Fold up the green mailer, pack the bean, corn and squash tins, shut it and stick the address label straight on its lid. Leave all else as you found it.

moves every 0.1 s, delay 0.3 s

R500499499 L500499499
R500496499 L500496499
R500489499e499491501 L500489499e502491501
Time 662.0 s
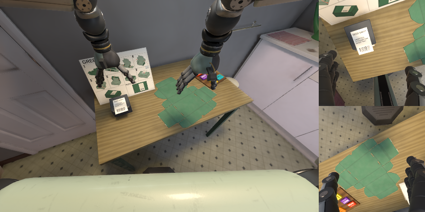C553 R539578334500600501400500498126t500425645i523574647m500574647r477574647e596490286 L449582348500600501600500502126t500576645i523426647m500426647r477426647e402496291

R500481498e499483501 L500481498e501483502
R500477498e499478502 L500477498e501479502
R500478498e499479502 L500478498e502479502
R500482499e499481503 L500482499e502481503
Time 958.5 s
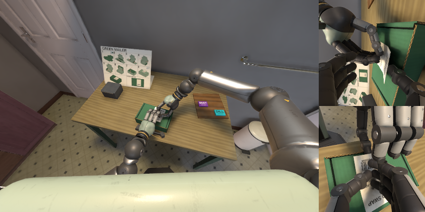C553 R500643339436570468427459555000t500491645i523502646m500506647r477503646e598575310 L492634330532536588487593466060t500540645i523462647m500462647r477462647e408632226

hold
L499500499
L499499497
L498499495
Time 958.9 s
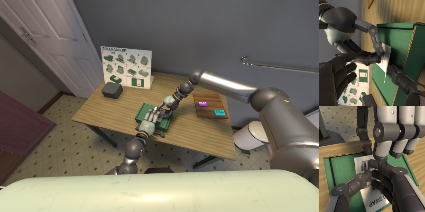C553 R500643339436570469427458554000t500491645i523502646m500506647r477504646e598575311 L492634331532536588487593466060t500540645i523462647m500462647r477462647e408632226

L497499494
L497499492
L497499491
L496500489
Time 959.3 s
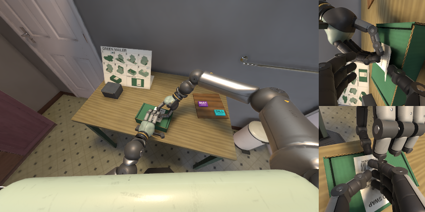C553 R500643339436570469427458554000t500491645i523502646m500506647r477504645e598575311 L492634329532536588487593466060t500540645i523462647m500462647r477462647e407631225

L495500487
L495499487
L496500489
L497500494
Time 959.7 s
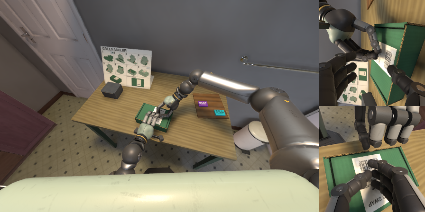C553 R500643339436570469427458554000t500491645i523502646m500506647r477504645e598575311 L490634326532536588487593466060t500540645i523462647m500462647r477462647e406630222

hold
hold
hold
hold
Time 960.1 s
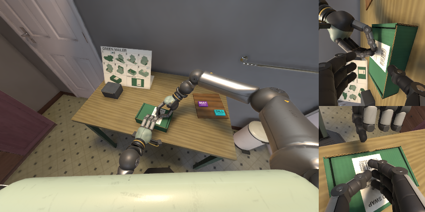C553 R500643339436570469427458554000t500491645i523502646m500506647r477504645e598575311 L489634321532536588487593466060t500540645i523462647m500462647r477462647e404628218

hold
L500500500
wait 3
R500504498t500501499i500503500m500499499r500501501 L492497503500503500500
R500500498t500491500i500513501m500509500r500511502 L483495506500507500500
R499495498t500480500i500519501m500521500r500522501 L475494509500509500500
R498489499t500478500i500522500m500518499r500520500 L471493510500509499500
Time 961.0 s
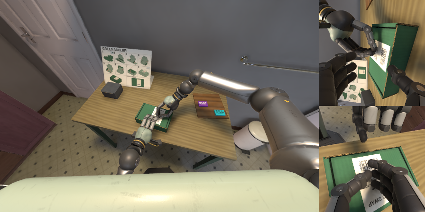C553 R500643339436570469427458554000t500491645i523502646m500506647r477504646e598575311 L489634321533536587487593466060t500540645i523462647m500462647r477462647e401627219

R499487499502495499500t500482500i500518500m500518500r500517500 L469493509500508499500
R500489498505490498500i500513500r500510500 L468494510500508500500
R499490499509484496500t500495500 L469496511500508500500
R499491500513479494500m500503500 L470498513500507500500
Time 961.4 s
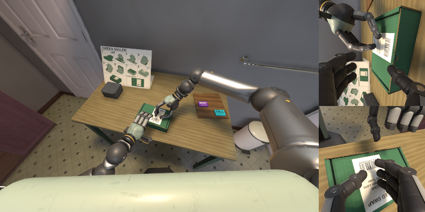C553 R500641338436570468427459555024t500478645i523517647m500520647r477520647e599574310 L480631324542536583484593468060t500539645i523462647m500462647r477462647e382615227

R497492499515476494500r500502500e472468519 L470500515500506499500
R497493498514475494500e471463516 L470500517500505499500
R498495499514476494500e471465514 L470499519500505500500
R499497499514477494500e473471508 L472500520500505500500
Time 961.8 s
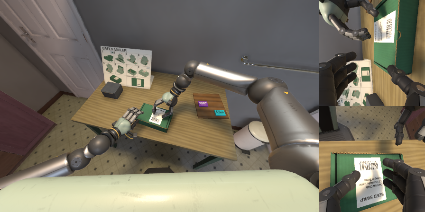C553 R500637338451579464413458527044t500468645i523530647m500530647r477529647e590563317 L465630330552536577480593470060t500539645i523462647m500462647r477462647e361588236

R499499498514477494500 L474500521500505500500
R499501498513477494500e474473506 L477500519500504500500
R498501498513478495500 L482499515500504500500
R498502498514478495500 L487500511500505500500
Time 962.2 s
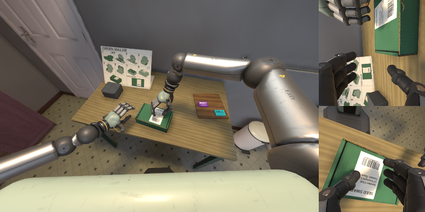C553 R500635338469589467407464490045t500468645i523530647m500530647r477530647e581552321 L454630338557536574478593472060t500539645i523462647m500462647r477462647e358578238

R498504497513478494500 L494499506
R498504498513478494500e476484501 L499499501
R498504497513478495500
R499504497513478495500
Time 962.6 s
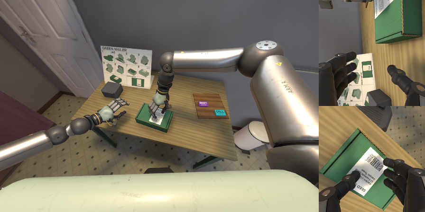C553 R499636338486597478415477453045t500468645i523530647m500530647r477530647e572542322 L446630345563536569476593473060t500539645i523462647m500462647r477462647e357574240

R499504497513478495500
R499504498513478495500
R499504497513478495500
R500504497512480495500
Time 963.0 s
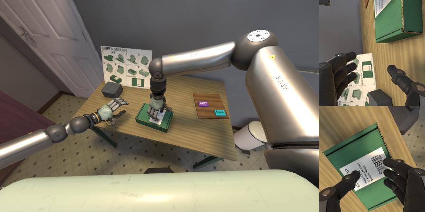C553 R498638338501600497437499422045t500468645i523530647m500530647r477530647e561535323 L445630346563536569476593473060t500539645i523462647m500462647r477462647e357574240

R500502498508488497500
R501500499503496499500
hold
hold
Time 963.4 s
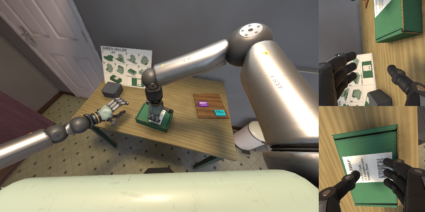C553 R497640338507599515462516409045t500468645i523530647m500530647r477530647e556533322 L445630346563536569476593473060t500539645i523462647m500462647r477462647e357574240

hold
hold
hold
L502499498
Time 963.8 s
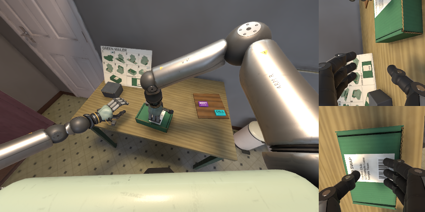C553 R497640338507598518466519408045t500468645i523530647m500530647r477530647e556532322 L445630346563536569476593473060t500539645i523462647m500462647r477462647e357574240

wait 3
R501503499
R501508499
R501511499
R501511499
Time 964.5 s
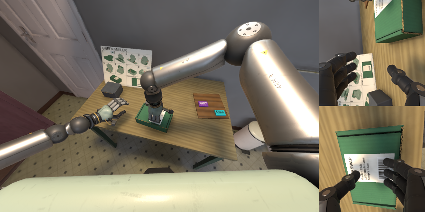C553 R497640338507598518466519408045t500468645i523530647m500530647r477530647e556532322 L446630345563536569476593473060t500539645i523462647m500462647r477462647e357574240

R501509499
R501510500500501500500
Ri500502501
Rm500503501r500503501
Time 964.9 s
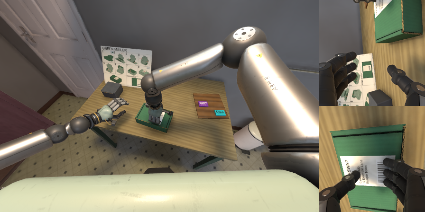C553 R497644338507598518466519408044t500468645i523530646m500530646r477530646e555535323 L446630346563536569476593473060t500539645i523462647m500462647r477462647e357574240

R502506501i500504502m500504502r500504502
R502503502i500505502e495497499
R502496503m500505502r500505502e498494499
R503490506i500504501e501493499
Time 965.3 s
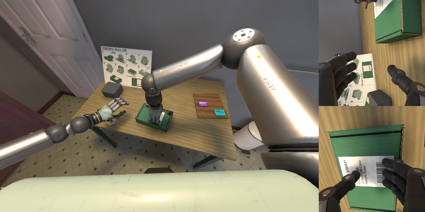C553 R497644339506598516465518408042t500468645i523528645m500528645r477528645e555536324 L446630346563536569476593473060t500539645i523462647m500462647r477462647e357575241

R507491515i500501500m500501500r500501500e505494499 L501498499
R510495522i500499500m500499500r500499500
R508504516i500498499m500498499r500498499
R504510508
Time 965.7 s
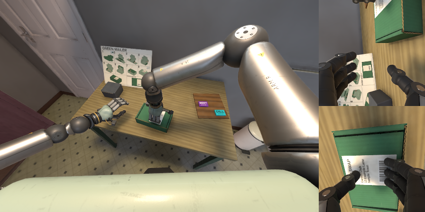C553 R498642340507598517465518408047t500468645i523532647m500533647r477533647e556533322 L446630346563536569476593473060t500539645i523462647m500462647r477462647e357574240

R501512502
R501511501
R501511501
R502509502
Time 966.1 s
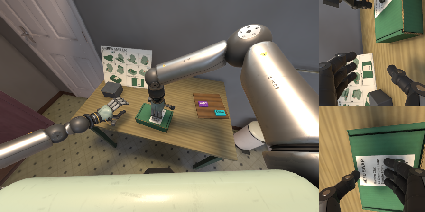C553 R500643347507598517465518408045t500468645i523531646m500531646r477531646e557534322 L446630346563536569476593473060t500539645i523462647m500462647r477462647e357574240

R502503502i500502502m500502502r500502502
R503496504r500503502
R504493508i500502502m500502502r500502502
R506492512i500500501m500500501
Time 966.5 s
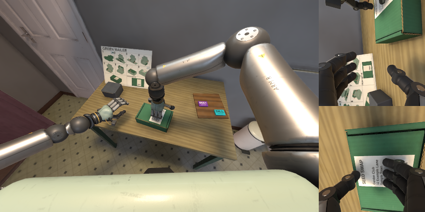C553 R500644347506599516465517408044t500468645i523529645m500529645r477529645e558535324 L446630346563536569476593473060t500539645i523462647m500462647r477462647e357575242

R508493516i500499500m500499500r500499500
R509498518i500499499m500499499
R506507512
R503514506
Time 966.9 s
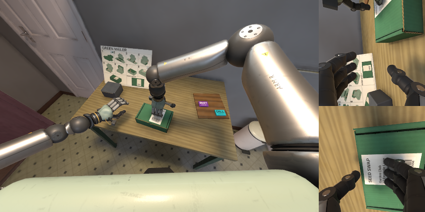C553 R502642350507598517465518408046t500468645i523532648m500532647r477532647e559533322 L446630346563536569476593473060t500539645i523462647m500462647r477462647e357574240

R501512501
R501512501
Rr500501501
hold
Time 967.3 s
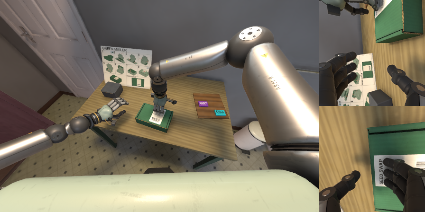C553 R504643356507598517465518408045t500468645i523530646m500530646r477530646e559535323 L446630346563536569476593473060t500539645i523462647m500462647r477462647e357574241

R502511502i500502502m500502502
Ri500503502m500503502r500503502
hold
Ri500503502m500503502
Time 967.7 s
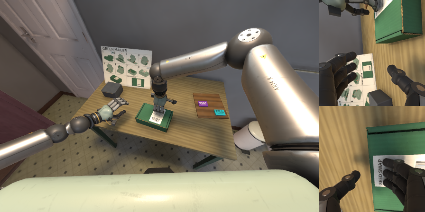C553 R504644357506599516465517408043t500468645i523529645m500529645r477529645e559536324 L446630346563536569476593473060t500539645i523462647m500462647r477462647e357575242

Rm500503502r500503502
R502508501i500503502
R502503501m500504502
R501497501i500503502m500503502r500503502e498494499
R502490499502501500500e499489498
R505481496499505501500i500500501r500500501e505489498
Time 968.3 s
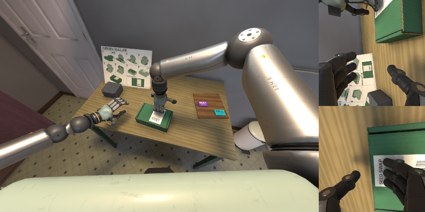C553 R504643357506599516465517408044t500468645i523530646m500530646r477530646e559536324 L446630346563536569476593473060t500539645i523462647m500462647r477462647e357574242

R511474493496510502500i500498499m500498499r500498499
R522473487493514503500
R531474481490517504500m500498499
R534478479488519505500i500499499r500499499
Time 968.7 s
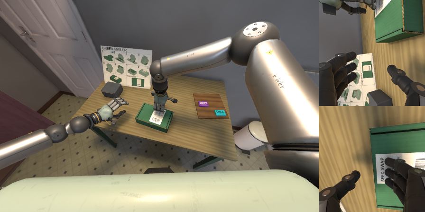C553 R506638355506599514460516410047t500468645i523533648m500533648r477533648e563531321 L446630346563536569476593473060t500539645i523462647m500462647r477462647e357574240

R533482477487521505500
R532485475487522505500
R531487472487522505500e543496484
R530490471487522506500e540494481
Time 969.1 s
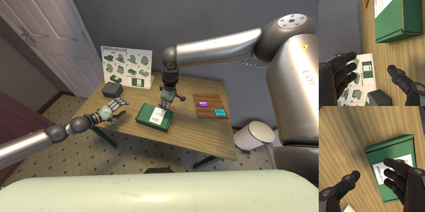C553 R518628347501600498437499422045t500468645i523531647m500531647r477531647e581529318 L446630346563536569476593473060t500539645i523462647m500462647r477462647e357574240

R528491472486523505500
R523494477486522505500
R518496483487520505500
R511498490492513503500
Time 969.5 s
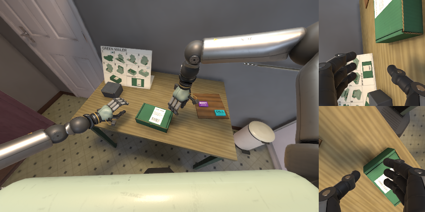C553 R529623337491598483418483445045t500468645i523530646m500531647r477530646e595527312 L445630346563536569476593473060t500539645i523462647m500462647r477462647e357574240

hold
hold
R499500499
hold
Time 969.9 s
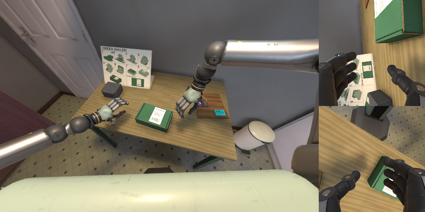C553 R536621329477593471408470474045t500468645i523530646m500531647r477530646e608532305 L445630346563536569476593473060t500539645i523462647m500462647r477462647e356574240

hold
hold
R501500499
hold
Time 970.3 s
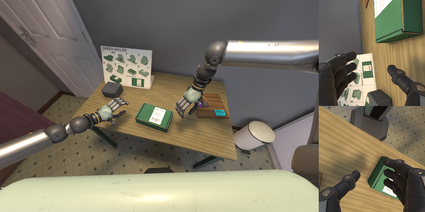C553 R536621329477593471408470474045t500468645i523530646m500531647r477530646e609532305 L445630346563536569476593473060t500539645i523462647m500462647r477462647e357574240

R501500499
hold
hold
hold
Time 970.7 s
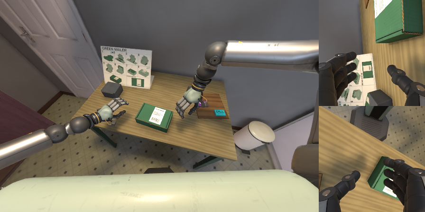C553 R536621329477593471408470474045t500468645i523530646m500531647r477530646e608532305 L445630346563536569476593473060t500539645i523462647m500462647r477462647e356574240

hold
hold
hold
hold
